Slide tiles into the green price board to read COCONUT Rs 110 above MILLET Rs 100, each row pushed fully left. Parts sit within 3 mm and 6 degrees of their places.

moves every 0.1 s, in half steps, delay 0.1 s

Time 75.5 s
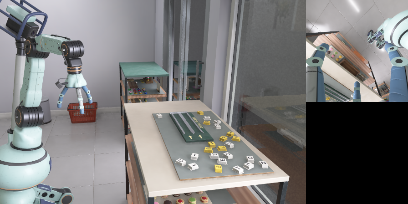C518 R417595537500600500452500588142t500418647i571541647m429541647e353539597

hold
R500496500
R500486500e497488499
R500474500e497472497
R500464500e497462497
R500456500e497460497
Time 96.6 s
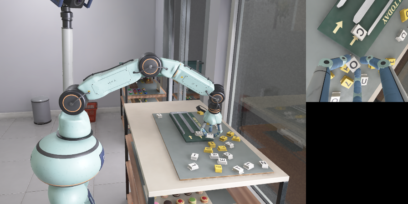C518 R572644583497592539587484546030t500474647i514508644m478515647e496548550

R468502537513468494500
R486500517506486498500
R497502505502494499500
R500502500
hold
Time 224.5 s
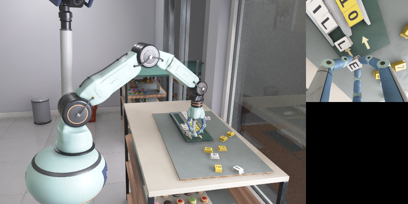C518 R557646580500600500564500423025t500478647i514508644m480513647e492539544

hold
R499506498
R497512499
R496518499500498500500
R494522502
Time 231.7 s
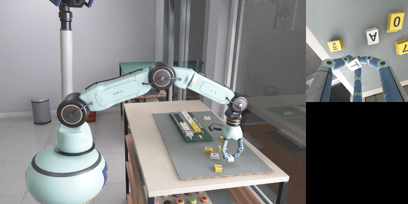C518 R584647528494600499583506556025t500479647i514508644m481514647e507552520

R450494595494582500500
R448496596494580500500
R449498598495580497500
R450498595496582495500
R448498596498582494500
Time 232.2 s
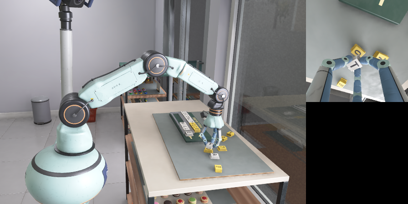C518 R570646555494600498598505483025t500479647i514508644m480513647e499543533

R450500595498578494500
R454502588500572494500
R461502571502560493500
R475500546503540495500
R488500523502520499500
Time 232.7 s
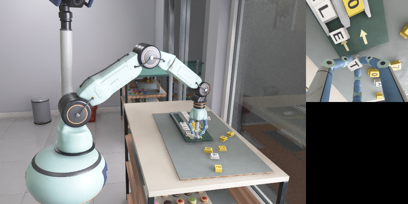C518 R558646578500600499568500427025t500479647i514508644m480513647e492538543

R496500508502508499500
R499500503
R500500500500500500500
hold
hold
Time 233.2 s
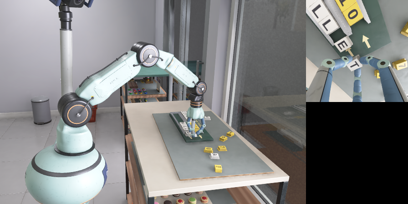C518 R557646579500600500563500423025t500479647i514508644m480513647e492538543

R500504500
R498510501
R498518501500502500500
R498524501
R498520507
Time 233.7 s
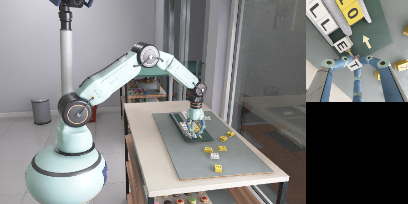C518 R556650580500600500563500422025t500479647i514508644m480513647e493540544

R498510513
R495504525
R494502533
R495502537
R496502539
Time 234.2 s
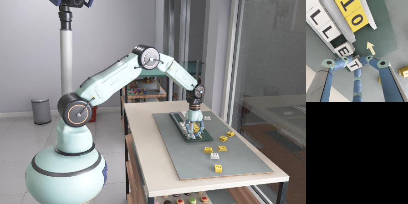C518 R555651586500600500563500422025t500479647i514508644m480513647e492543548

R494500535
R495500531t500505498m504494497
R497502518t500502499m501498499
Rt500499500i501501500m499500500
Rt500496500i503502500m498501500
